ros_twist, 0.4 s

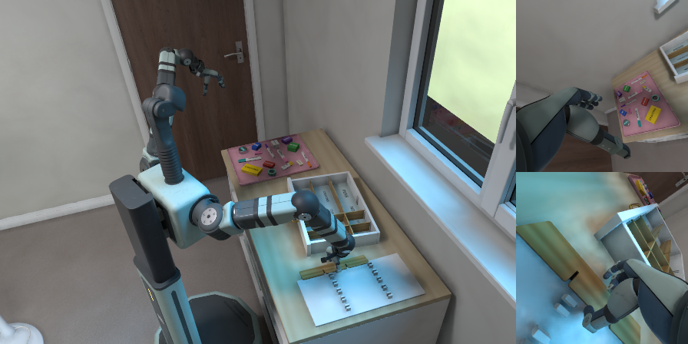R 427 -405 749, -8 -18 -98, 42 89 -20, 37, tips 12 5 96, 13 72 95, 5 37 63, -9 34 56. L 462 328 1252, 0 0 -100, -100 0 0, 81, tips 13 10 103, 18 -89 104, 3 -89 105, -11 -90 102. Base. Camera -381 -1086 2025, 47 64 -60, 76 -64 -9

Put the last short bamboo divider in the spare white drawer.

right_twist: {linear: {x: 0.002, y: -0.001, z: -0.003}, angular: {x: 0.00, y: 0.00, z: -0.01}}
right_gripper: {position: 0.029}
right_thumb: {thumb_x: 0.000, thumb_y: 0.013, thumb_z: -0.012}
right_index: {index_x: 0.000, index_y: -0.019, index_z: -0.014}
right_middle: {middle_x: 0.000, middle_y: 0.000, middle_z: 0.000}
right_ring: {ring_x: 0.000, ring_y: 0.000, ring_z: 0.000}
left_twist: {linear: {x: 0.002, y: -0.002, z: -0.001}, angular: {x: 0.00, y: 0.00, z: 0.00}}
left_gripper: {position: 0.081}
left_thumb: {thumb_x: 0.000, thumb_y: 0.000, thumb_z: 0.000}
left_index: {index_x: 0.000, index_y: 0.000, index_z: 0.000}
left_middle: {middle_x: 0.000, middle_y: 0.000, middle_z: 0.000}
left_ring: {ring_x: 0.000, ring_y: 0.000, ring_z: 0.000}
cmd_vel: {linear: {x: 0.000, y: 0.000}, angular: {z: 0.000}}
